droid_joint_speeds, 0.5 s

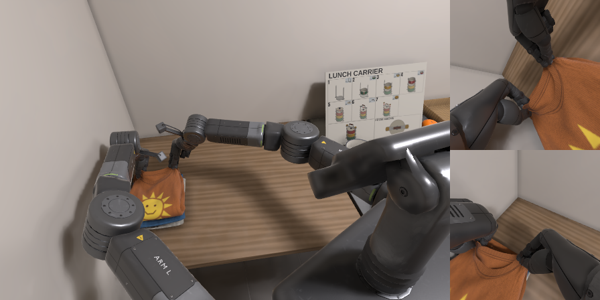R joints 90 0 -84 46 68 -60 79, 684 72 78, -7 48 -87, 92 -30 -25, 0, tips 14 44 124, 24 45 124, 3 47 126, -10 43 56, -22 42 51. L joints 106 15 -122 44 -68 48 158, 718 186 78, 4 34 -94, -75 63 20, 0, tips 14 -39 125, 25 -51 126, 7 -52 126, -10 -43 55, -22 -42 51. Torso joints 227. Base. Camera 30 249 764, 61 -38 -69, -56 -83 -4

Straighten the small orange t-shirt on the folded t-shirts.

[0.00, -0.01, 0.01, -0.04, 0.00, 0.02, -0.04, 1.00, 0.000, 0.000, 0.000, 0.000, 0.000, 0.000, 0.000, 0.000, 0.000, 0.000, 0.000, 0.000, 0.000, 0.000, 0.000, 0.00, 0.00, 0.00, 0.00, 0.00, 0.00, 0.00, 1.00, 0.000, 0.000, 0.000, 0.000, 0.000, 0.000, 0.000, 0.000, 0.000, 0.000, 0.000, 0.000, 0.000, 0.000, 0.000, 0.000, 0.000, 0.000, 0.000]
